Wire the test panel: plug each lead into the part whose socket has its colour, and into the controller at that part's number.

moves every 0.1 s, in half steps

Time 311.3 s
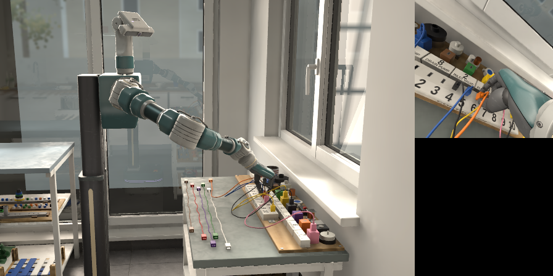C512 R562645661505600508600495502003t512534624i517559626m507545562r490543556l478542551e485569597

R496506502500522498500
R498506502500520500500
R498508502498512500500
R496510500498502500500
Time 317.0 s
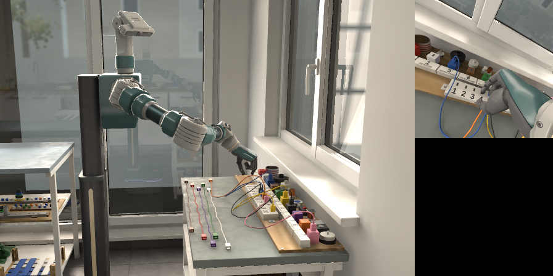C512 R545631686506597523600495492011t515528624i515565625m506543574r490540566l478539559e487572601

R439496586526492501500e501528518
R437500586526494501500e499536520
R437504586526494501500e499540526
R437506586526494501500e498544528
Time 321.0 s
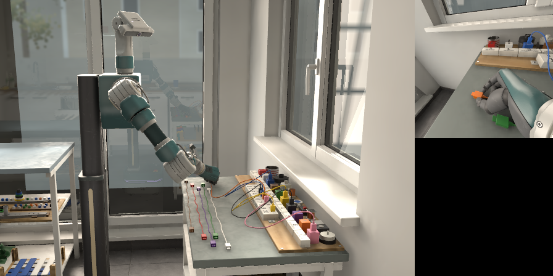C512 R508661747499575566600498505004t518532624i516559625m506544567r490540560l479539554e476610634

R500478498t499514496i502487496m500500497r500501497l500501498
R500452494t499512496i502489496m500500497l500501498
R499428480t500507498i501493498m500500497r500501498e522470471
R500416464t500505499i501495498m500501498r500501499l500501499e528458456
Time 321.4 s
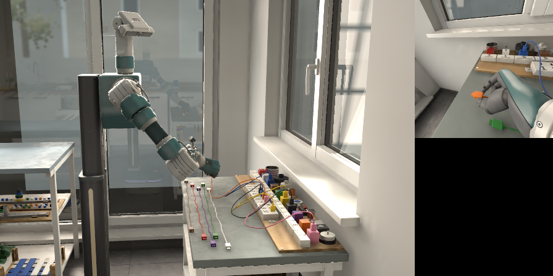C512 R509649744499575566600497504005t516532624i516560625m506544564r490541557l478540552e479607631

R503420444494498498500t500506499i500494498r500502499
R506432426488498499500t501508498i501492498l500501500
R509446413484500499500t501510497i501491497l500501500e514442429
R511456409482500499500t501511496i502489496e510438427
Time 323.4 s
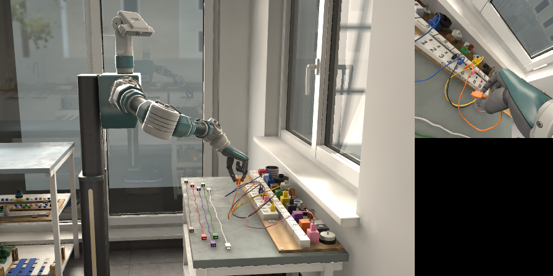C512 R535625641505599486600496509005t517532624i516560625m507545564r490543557l478542551e465557578

R549500413474500495500t501508497i501492497l501500500
R551502415474500497500t501510497i502490497m500500499r500500499
R556504419476500497500t501511497i502489496
R560504421476500497500t501512497i502488496e508496504
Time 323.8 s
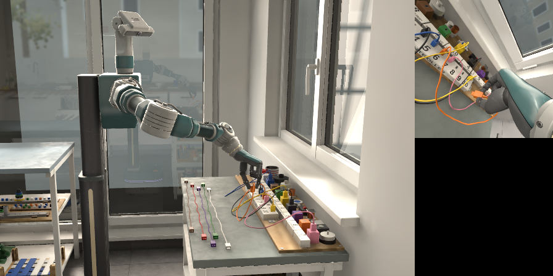C512 R545626624506595471599496510005t518533624i516560625m507545563r490543556l478542551e464556577

R564504424476500497500t501514496i502486495e519496509
R568506428478500497500e523502513
R574510434482500497500e529506518
R579512438484500497500
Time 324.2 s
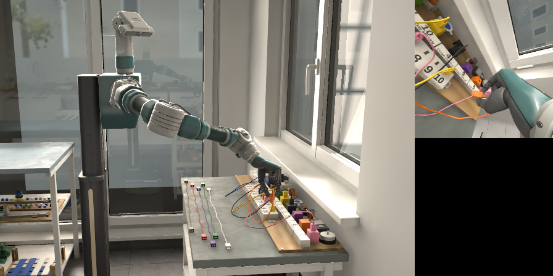C512 R562628605507589455599497510004t518533624i516560625m507545563r490543556l478542551e469556580

R583514445490500497500
R588518453496500498500
R586524465
R581530479
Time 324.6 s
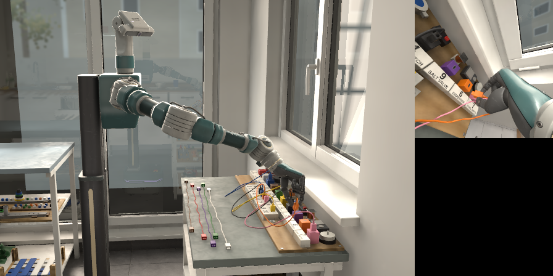C512 R580633595507587452599497510004t518533624i516560625m507545563r490543556l478542551e479560588

R558536493
R534536500
R512524501
Rt499509497i501490497e509502510
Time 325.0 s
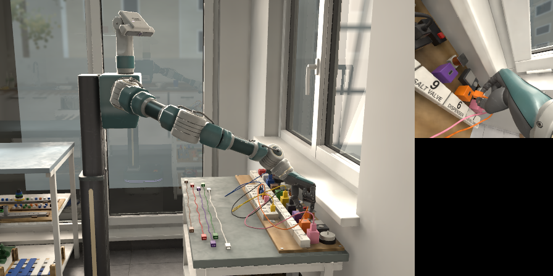C512 R587639594507587452599497510004t518533624i516560625m507545563r490543556l478542551e486564596

Rt499505499i500494499
hold
Ri501493498m500500501
R496502506492500500500t500506498r500500501
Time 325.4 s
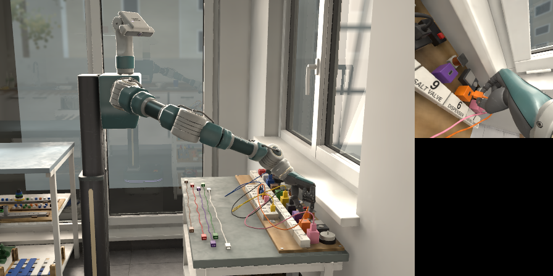C512 R587639594508587452599497510005t517532624i516560626m507545563r490543556l478542551e486564596

R497504510482498501500
R497508512476498501500
R496510508478498501500i501494498m500500501l500499501
R496508506486500501500
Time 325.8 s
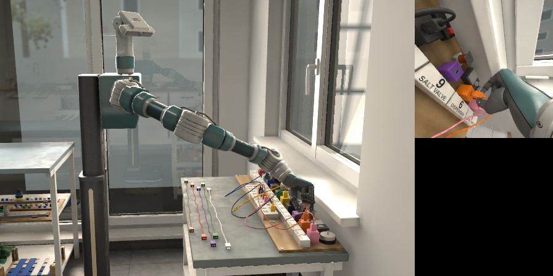C512 R587641595508579439599500512005t517532624i516560625m507545564r490543557l478541552e488565599

R496504502494500500500
hold
hold
R498500502502500500500
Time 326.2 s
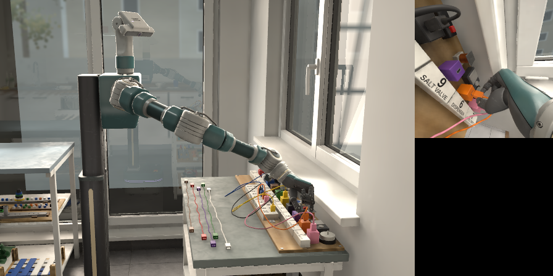C512 R587642595507578438599500512005t517533624i516560625m507545564r490543557l478541552e488566600

R498500502514500501500t501507498i501492498
R496500502528500504500t501509498i501490497
R496500500534500504500t502511497i502488496m500500499r499500499l500501499
R496498500536500502500t502509498i502490497
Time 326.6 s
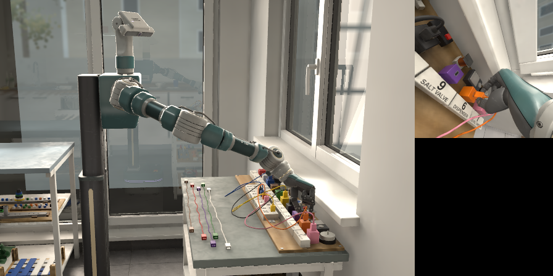C512 R587642596506589455599500512004t517533624i516560625m507545564r490543557l478542552e487565598

R496500502536500502500t501507498i501492498
R498500500536500504500t501506498i501493498
R498498498536500504500t501507498i501492498
R498498496536500504500t501506499i501493498
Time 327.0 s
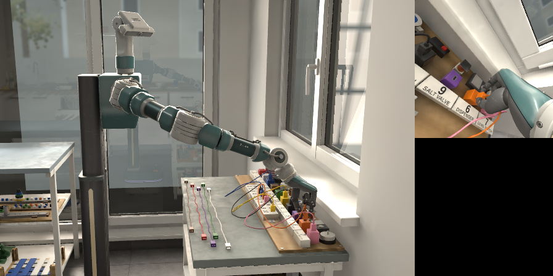C512 R587642596504598480599499511005t518533624i516560625m507545563r489543556l478542551e485565596

R496500496536500502500
R498500500534500502500t498507498i501492497
R498500500522500501500t498508497i501491497
Rt499510497i502489497
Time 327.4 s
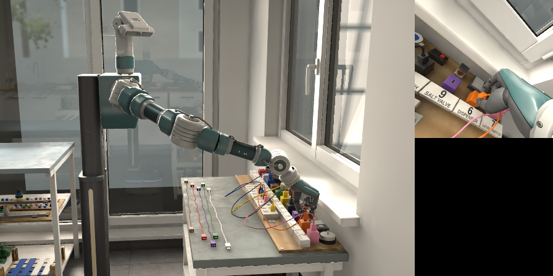C512 R587643596503600500599497511005t516532624i516560625m507545563r489543556l478542551e485569597

Rt500509498i502491498
Rt500510497i502490497
R494498502t501512497i502488496
Rt501514496i502486495m500500499r500501499
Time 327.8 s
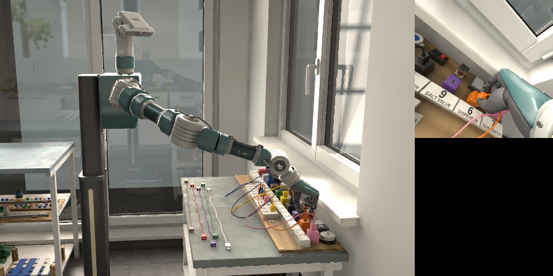C512 R587643596503600500599497511005t516532624i516559625m507545563r489543556l478542551e484569596

Rt501516495i502484494
hold
R496502502500506500500t502519494i503481493e508496506
R496504502500514500500t502520493i504480492
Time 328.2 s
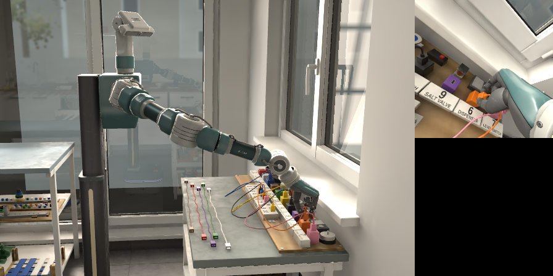C512 R587643596503600500600497508004t515533624i516559625m507545562r490543556l478542551e485568596

R496504502500514500500
R498506502500510500500
R496506502500500500500
R494508502500494500500
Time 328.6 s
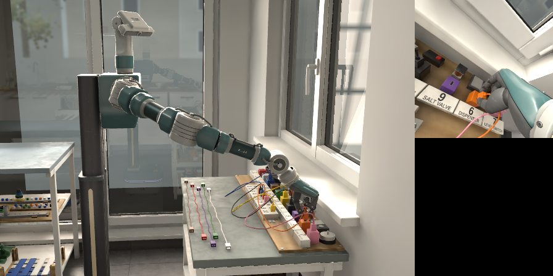C512 R587643596503600500600497504004t515533624i519559625m507545562r490543556l478542551e485567596

R496508502500504500500
R496508502500516500500
R496510502498510500500
R496510502498498500500
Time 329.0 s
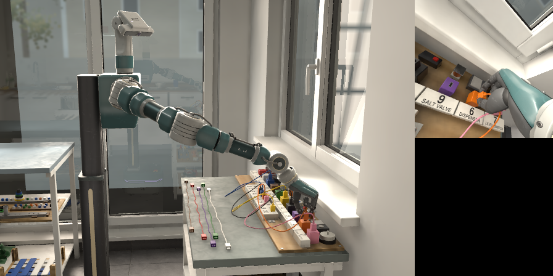C512 R587643596504600499600496498004t515533624i519558625m507545562r490543556l478542551e485566596

R496512500500494500500
R496512500500494500500
hold
hold
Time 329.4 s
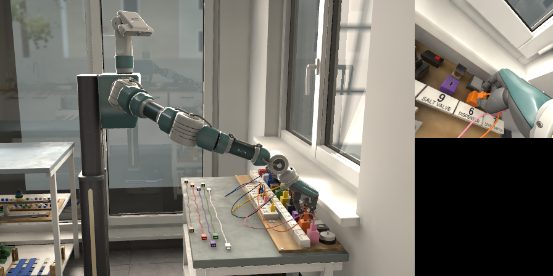C512 R587643595504600500600496501004t515533624i519558625m507545562r490543556l478542551e485567596

R494510502500506502500t502523492i500478491
R492510502500512502500t503525490i501476489
R492510502498506500500
R496506500t503520492i497487493
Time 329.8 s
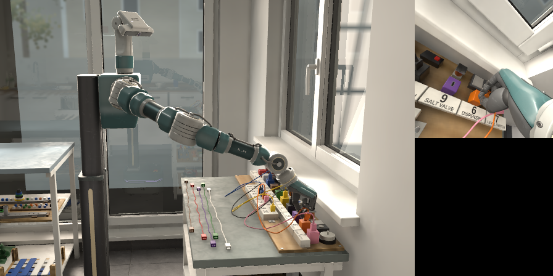C512 R586644596503600500600497497000t511540621i519543619m507545562r490543556l478542551e484567596

R500506496498504498500
R500506500500512500500i501492496
R500506502500516500500i500493497
R502508504500516498500t506510497i499497499m500500501
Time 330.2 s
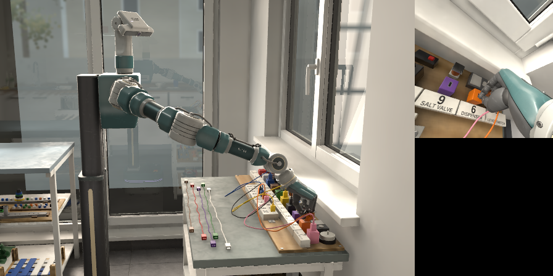C512 R586645595503600499599497488000t508543621i519542619m507545562r490543556l478542551e485566596

R502506504500506498500t509512496i501496498r500499501
R500506504500494500500t509514496i501495498
R500506504500490500500t509515495i501494497
R498506504500490500500t509516494i501493496
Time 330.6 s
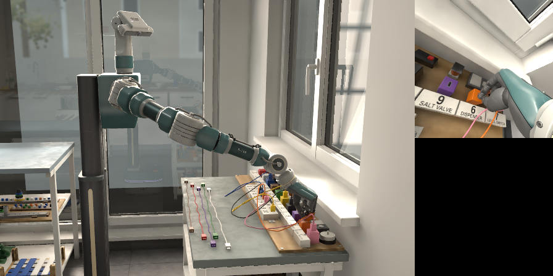C512 R587645595504600499599496490000t508544621i519541620m507545563r490542557l478542551e485567596

Rt509517493i501491495r500501499
hold
Rt509512495i501494497
Rt509513495i502492496m500500499
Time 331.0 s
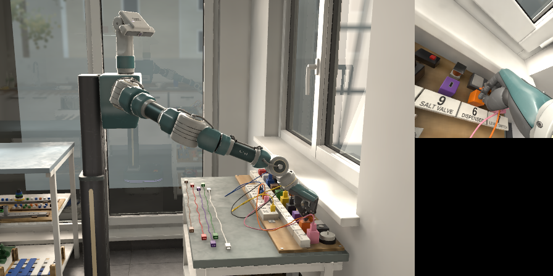C512 R588646595503600500600497493000t508547620i519541620m507545563r490543556l478542551e485568597

Rt507495505i498510506m499499511r500497510l501497508
hold
Rt507497503i498508504l501498507
R492496502t508507498i500496499m500500501r500500501l500500501
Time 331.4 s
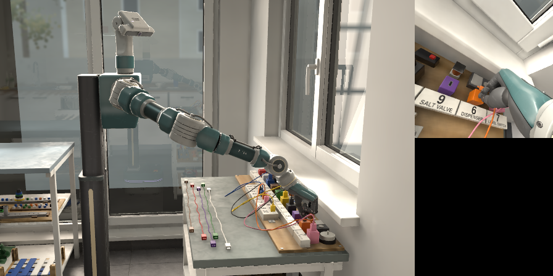C512 R587646595504600500600496493000t508545623i518545624m506544574r490540566l479539559e485567596

Rt509515494i502488494m501500497r500500497l501501498
Rt507497501i500506502l501500497
Ri500508503l500500499
R496496502t506501500i500503501m500500499r500501499l500500499
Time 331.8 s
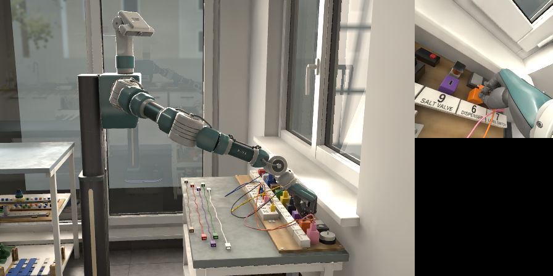C512 R586646595504600500600496493000t508545622i518545624m507544571r490540563l479539557e484567595

R496490502m500500498r500501499l500501499
R494480502t505501500i501503501r500501499
R492474500t505498500i501506502m500500501r500500501l501500500
R490472499500498500500t505493501i501509503m500500504r500500502l500500502
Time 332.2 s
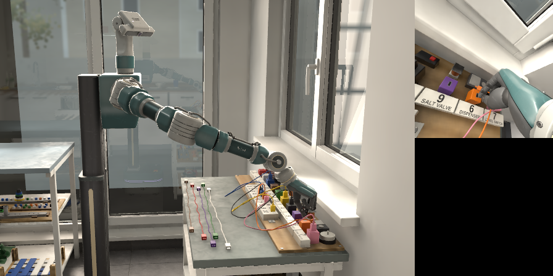C512 R586642594504600500600496493000t509546622i520545623m507543570r490541563l479540556e483565594

R496472496500490498500t504485502i499517503m499500505l500499503
R500472492500482498500t504481502i499521503r500500502
R501474490500480498500t502487501r500500502
R502478494500482498500t501494500i499507500l500500501
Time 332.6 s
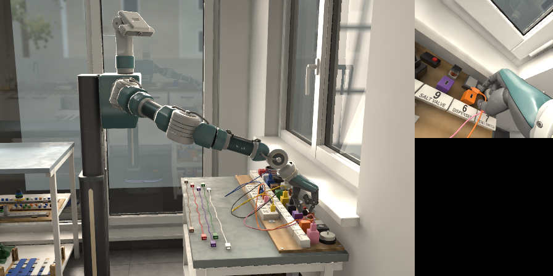C512 R586637592505600500600495503010t513529624i519565626m506543574r490541565l479539559e482564592

R500486498i498502499r500499501
R496494502500496500500t501500500
Rt501500501i498499500
hold
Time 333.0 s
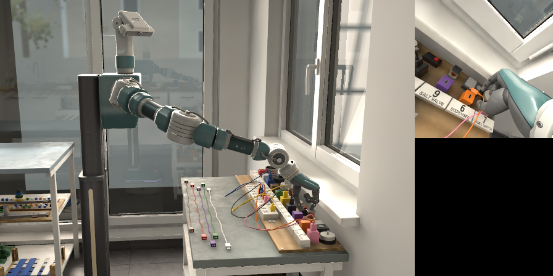C512 R587636592505600500600495508012t514528624i516566626m506544574r490540566l478539560e482564592

hold
Ri499500500
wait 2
R498498504t501501500
R498500506
hold
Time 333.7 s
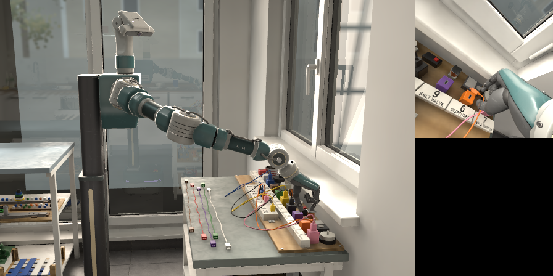C512 R587636592505600500600495508012t515528624i515566626m506544574r490540566l478539560e482565592

hold
hold
R496500500493502488500
R496506500487504475500
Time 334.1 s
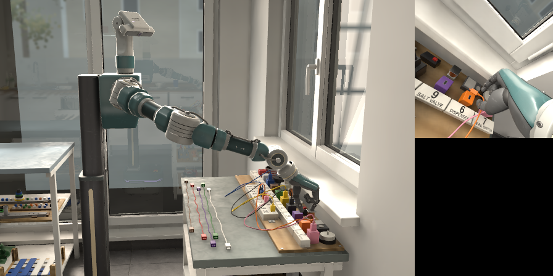C512 R587637592511599497599490507011t515529624i515566626m506544574r490540566l478539560e481565592

R494508502486504471500
R496504506488502473500
R496506508488502473500
R497508510488502473500
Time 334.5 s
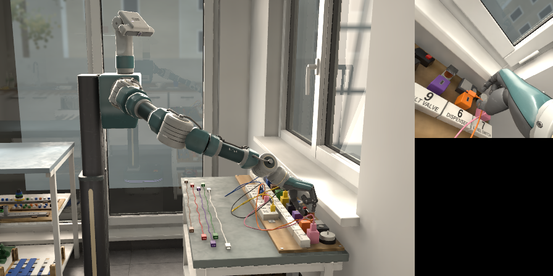C512 R588638592530594487595470508011t515529624i515566626m506544574r490540566l478539560e476567587

R496506508489502475500
R500506504489504475500
R500508502489504477500
R498506500
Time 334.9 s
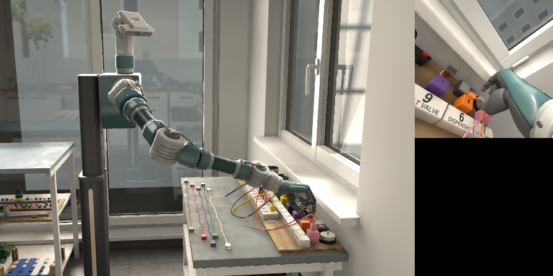C512 R588640592545587480589456509011t515529624i515566626m506544574r490540566l478539560e469580588

hold
hold
hold
hold
R504506494502498502500
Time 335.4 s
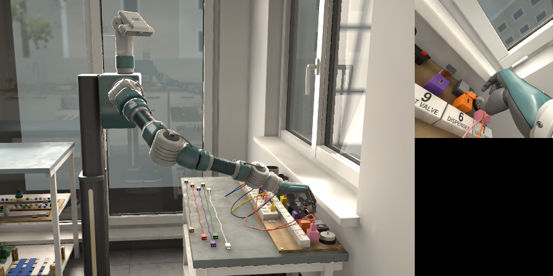C512 R589640592545587479589456509011t515529624i515566626m506544574r490540566l478539560e468581588

R507514486506496504500
R509520487508496504500
R510522493506498504500
R508520498504498504500
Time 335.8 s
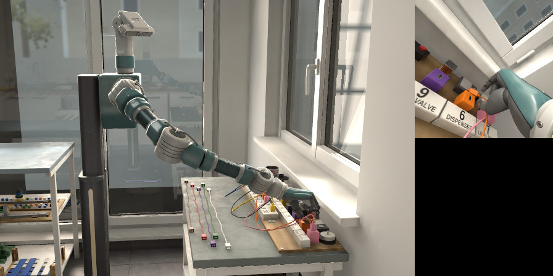C512 R591645589543589485590458509011t515529624i515566626m506544574r490540566l478539560e473579591

R506516500
R502510500
R496504502
hold
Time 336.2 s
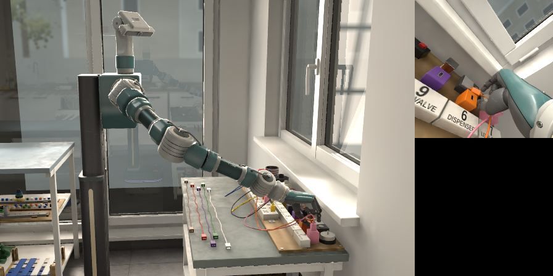C512 R592647589542590486591459509011t515529624i515566626m506544574r490540566l478539560e475579593

hold
hold
Rt500505500i500493500
hold
Rt500505500i500493500
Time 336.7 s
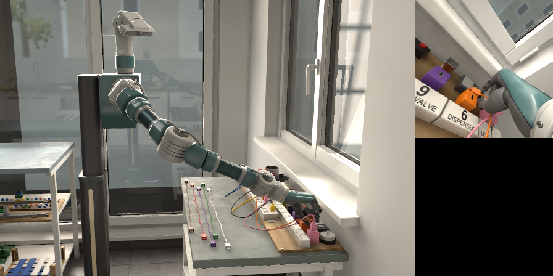C512 R592647589542590486591459509005t515532624i515561626m506544574r490540566l478539560e475579593

Rt500504500i501493500
Rt500504500i501493500
Rt500504500i501493499
Rt500505500i500496499
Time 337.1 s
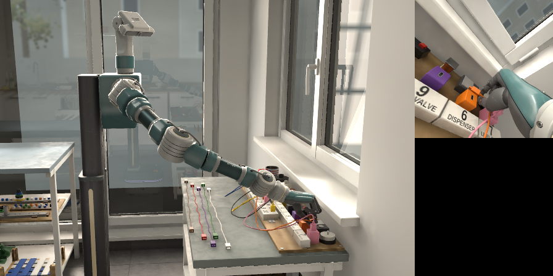C512 R592647589542589486591459509000t515537625i516555626m506544574r490540566l478539560e475579593

Rt500505500
Rt500504499i501492498
Rt501509497i502486496m501500497r500500498l501500498
Rt501506498i502489497r500500497
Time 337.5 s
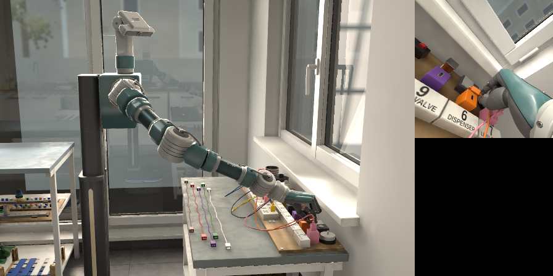C512 R592647589542589486591459509000t515538625i516554626m506544574r490540566l479539559e475579593

Rt501505498m500500497r500500497l501500497
Rt501507498m500500497r500500497
Rt501508497i502490496m500500497r500500497l500500498
Rt501510497i502489496m500500497r500500497l500500498
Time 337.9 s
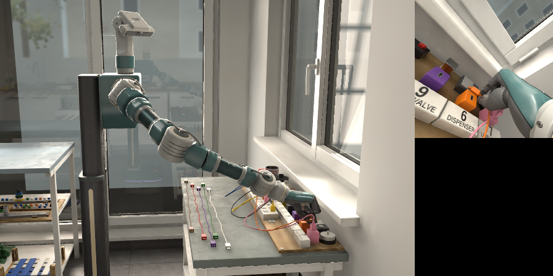C512 R592647589542589486591459509000t515537625i517553626m506544569r490540562l479539556e475579593

R494494502t501511496i502487495m500500497r500500497l500501498
R494482502t501512496i502487495m500500497l501501498
R492466500500500502500t501513496i502487495m500500497r500501498l501501498
R490454497502500506500t501515496m500500497r500501498l500501498
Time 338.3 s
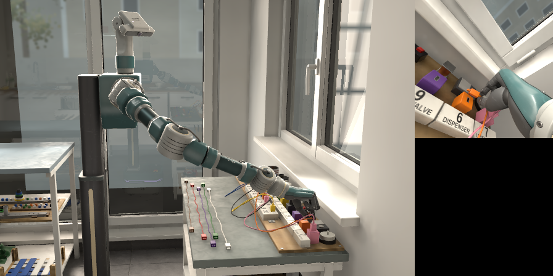C512 R592643589542590486591459509000t515535625i518549625m506544566r490540559l479540553e475576591

R486452497503498510500m500501498
R480456495505498516500t501515496m500501498r500501498l500501499
R471464492505498520500t501509498i500493498m500501500r499502499e515410487
R465470490505498520500m500500502r499501501l500500501e507424490
